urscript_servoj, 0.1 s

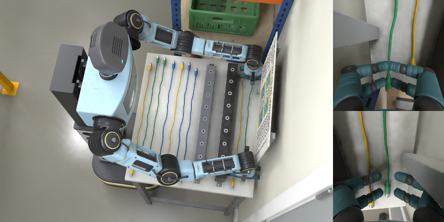R joints 49 11 -36 49 32 -84 18, 605 -194 4, 8 0 -100, 100 -1 8, 21, tips 19 -19 109, 19 18 109, -19 18 109, -19 -18 109. L joints 42 10 -14 55 16 -87 5, 610 261 14, 14 0 -99, -99 0 -14, 0, tips 18 6 107, 19 -5 108, -19 -11 108, -19 11 107. Torso joints 777. Base. Camera 406 -585 1849, -9 32 -94, 99 14 -4
servoj([0.8567, 0.1938, -0.6258, 0.8526, 0.5506, -1.4739, 0.3223]) # right
rq_move(207) # right
set_thumb([0.019, -0.019, 0.109]) # right
set_index([0.019, 0.018, 0.109]) # right
set_middle([-0.019, 0.018, 0.109]) # right
set_ring([-0.019, -0.018, 0.109]) # right
servoj([0.7392, 0.1811, -0.2410, 0.9578, 0.2808, -1.5232, 0.0878]) # left
rq_move(255) # left
set_thumb([0.018, 0.006, 0.107]) # left
set_index([0.019, -0.005, 0.108]) # left
set_middle([-0.019, -0.011, 0.108]) # left
set_ring([-0.019, 0.011, 0.107]) # left
set_torso([0.777])
set_base([0.000, 0.000, 0.0000])

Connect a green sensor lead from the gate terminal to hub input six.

servoj([0.8615, 0.1865, -0.6274, 0.8325, 0.5490, -1.4623, 0.3182]) # right
rq_move(209) # right
set_thumb([0.019, -0.018, 0.109]) # right
set_index([0.019, 0.018, 0.110]) # right
set_ring([-0.019, -0.019, 0.109]) # right
servoj([0.7412, 0.1806, -0.2412, 0.9535, 0.2806, -1.5216, 0.0872]) # left
set_thumb([0.018, -0.007, 0.095]) # left
set_index([0.019, 0.015, 0.087]) # left
set_middle([-0.019, 0.009, 0.087]) # left
set_ring([-0.019, -0.009, 0.089]) # left
set_base([0.000, 0.000, -0.0001])
